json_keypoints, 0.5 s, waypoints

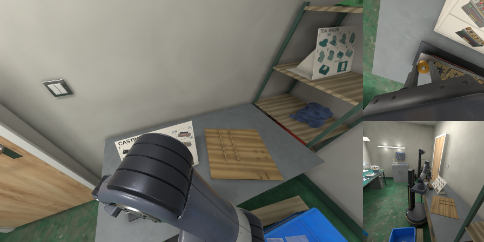R 106 426 101, 0 0 -100, 93 -36 0, 29. Base. Head 9 45. Camera 20 168 765, 70 11 -71, 16 -99 0
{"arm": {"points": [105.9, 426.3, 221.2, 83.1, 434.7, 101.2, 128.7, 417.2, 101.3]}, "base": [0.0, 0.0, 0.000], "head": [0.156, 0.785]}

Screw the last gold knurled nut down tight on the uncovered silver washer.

{"arm": {"points": [105.9, 426.5, 220.7, 106.6, 436.0, 100.7, 106.9, 416.0, 100.8]}, "base": [-0.2, 0.0, 0.000]}
